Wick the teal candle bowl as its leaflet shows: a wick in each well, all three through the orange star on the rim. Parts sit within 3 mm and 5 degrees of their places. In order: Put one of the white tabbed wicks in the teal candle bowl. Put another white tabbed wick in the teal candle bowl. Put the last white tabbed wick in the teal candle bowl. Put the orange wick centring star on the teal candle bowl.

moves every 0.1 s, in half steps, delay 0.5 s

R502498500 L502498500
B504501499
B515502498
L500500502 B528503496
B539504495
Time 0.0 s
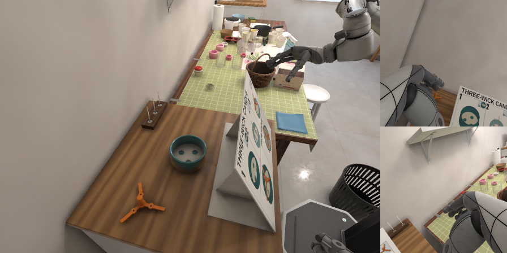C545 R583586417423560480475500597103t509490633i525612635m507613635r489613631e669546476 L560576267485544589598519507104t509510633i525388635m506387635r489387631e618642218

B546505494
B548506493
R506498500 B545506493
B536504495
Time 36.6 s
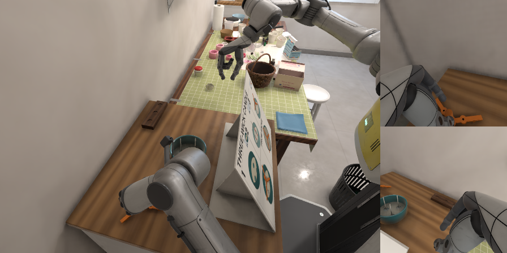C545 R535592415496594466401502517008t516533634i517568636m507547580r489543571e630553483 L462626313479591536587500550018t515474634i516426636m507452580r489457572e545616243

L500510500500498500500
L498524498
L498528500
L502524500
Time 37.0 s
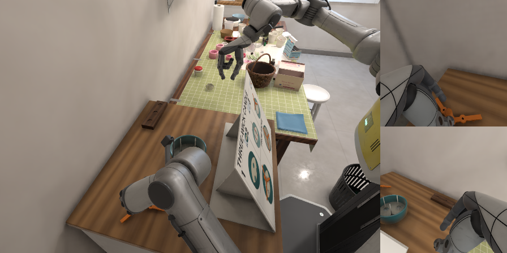C545 R536592416496594466401502517008t516533634i517568636m507547580r489543571e630553483 L462626313479591536587500550018t515474634i516426636m507452580r489457572e545616243

L504514500e505514508
hold
hold
hold
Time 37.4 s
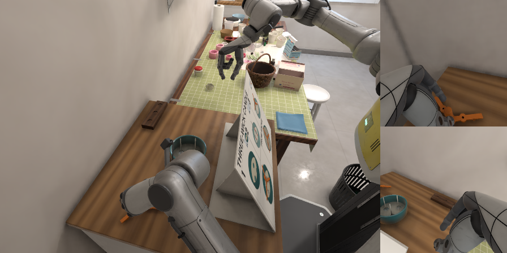C545 R536592416496594466401502517008t516533634i517568636m507547580r489543571e630553483 L462630312479591536586500550018t515474634i516426636m507452580r489457572e546617243

Lt500499501i500503500
Lt500496501i500506500
Lt501495500i500506500
Lt501494500i500506500
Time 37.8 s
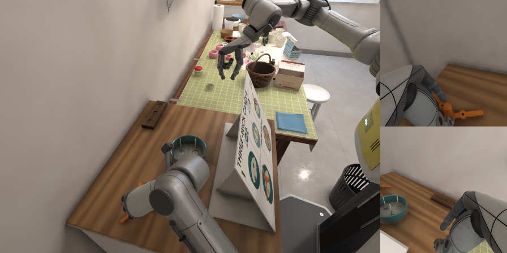C545 R536592416496594466401502517008t516533634i517568636m507547580r489543571e630553483 L462633313479591536586500550018t515474634i516426636m507452580r489457572e547619244

Lt501495500i501506500
Lt501496500i501506500
Lt501495500i501506500
Lt501495500i501506500
Lt500497499i500504499r500500499
Lt500496499i500505498m500500498r500500497
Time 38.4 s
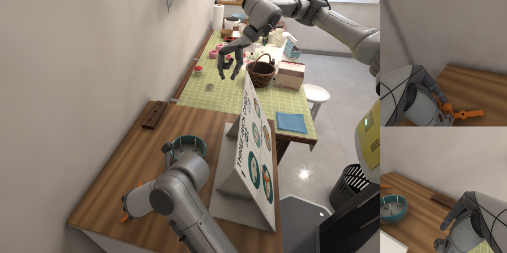C545 R536592416496594466401502517008t516533634i517568636m507547580r489543571e630553483 L462633313479591536586500550011t515469634i516432636m507453580r489457572e547619243

Lm500500496
Lr500500497
Lt500496499i500503499m500500497r500499497
hold
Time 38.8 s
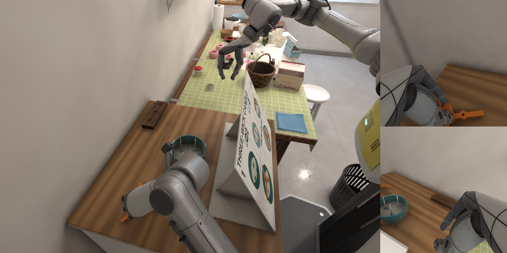C545 R536592416496594466401502517008t516533634i517568636m507547580r489543571e630553483 L462633312479591536586500550004t516465635i517437637m507453580r489457572e547619243

hold
L502480502
L504460504500504500500
L516444521500514500500
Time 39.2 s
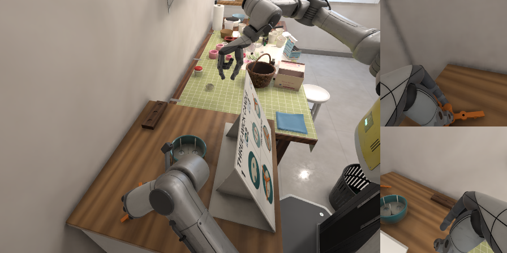C545 R535592416496594466401502517008t516533634i517568636m507547580r489543571e630553483 L462633313479591536586500550005t516466635i517438636m507452577r489457569e547619244

L527440538500526500500e483480509
L536438551500540500500e483482511
L539440559500552500500e483480509
L539446559500556500500e483482513
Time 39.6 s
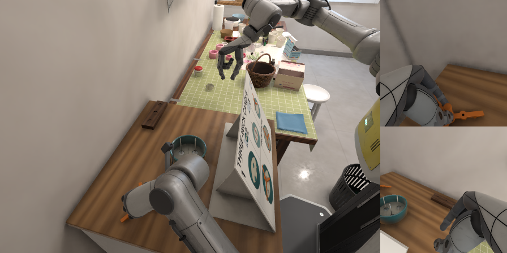C545 R535592416496594466401502517008t516533634i517568636m507547580r489543571e630553483 L462631313479591536586500550005t516466635i517437636m507452576r489456567e546619244

L536452555502556500500e483486517
L536458555502556500500e482490524
L536464555502556500500e480492530
L541468557502556500500e481494534
